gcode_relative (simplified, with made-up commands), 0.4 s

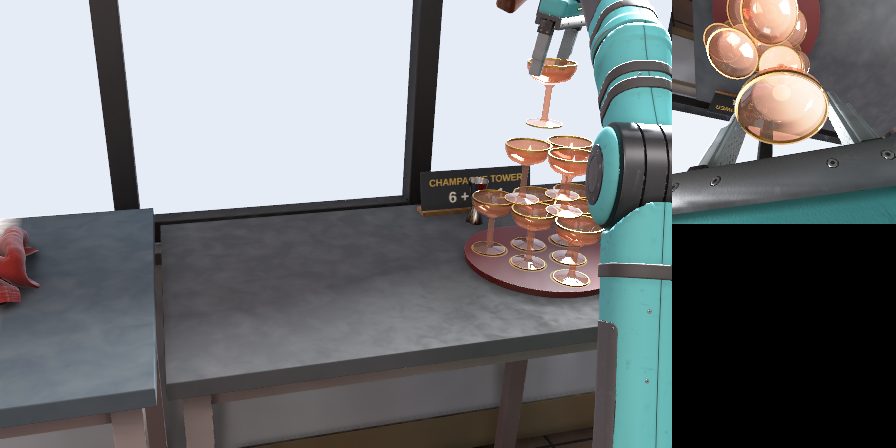R 639 -505 391, 17 3 -99, -17 98 0, 83. Camera -122 536 600, 74 -55 -39, -59 -80 1

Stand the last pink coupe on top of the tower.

G91 G1 X-6.3 Y-13.4 Z-6.8 A0.0 B0.0 C0.0 S79.5
